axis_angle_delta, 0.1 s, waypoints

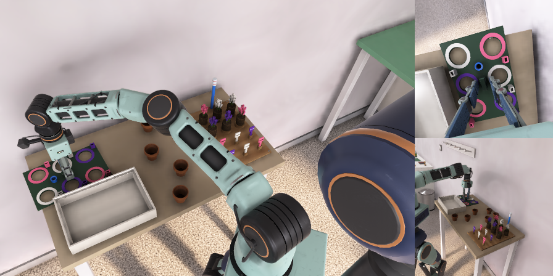R 676 -162 30, 0 0 -100, 77 -64 0, 32. Base. Camera 117 355 1018, 13 -63 -77, -96 -28 7

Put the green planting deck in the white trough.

position: 0.0 0.0 0.0; rotation: 0.04 -0.17 0.98 0.7; gripper: 0.8
base: 0.0 0.0 0.0
